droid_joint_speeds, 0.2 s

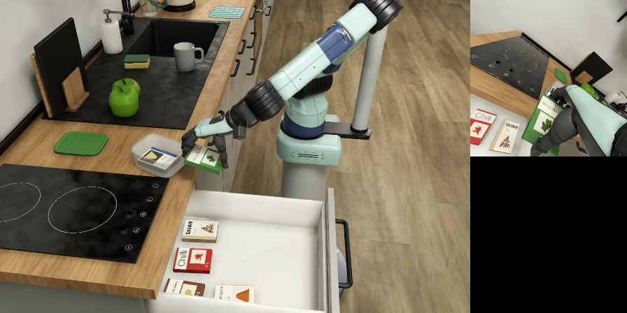R joints -127 38 -71 104 -14 44 82, 283 430 268, 19 0 -98, 98 -11 19, 95, tips 15 -12 123, 21 99 125, 4 99 125, -12 99 121, -28 93 108. Camera 67 1335 975, 12 -79 -60, -99 -14 -1

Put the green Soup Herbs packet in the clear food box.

[0.47, 0.15, -0.08, -0.20, 0.02, 0.09, 0.03, 0.16, 0.000, 0.000, 0.000, 0.000, 0.000, 0.000, 0.000, 0.000, 0.000, 0.000, 0.000, 0.000, 0.000, 0.000, 0.000]
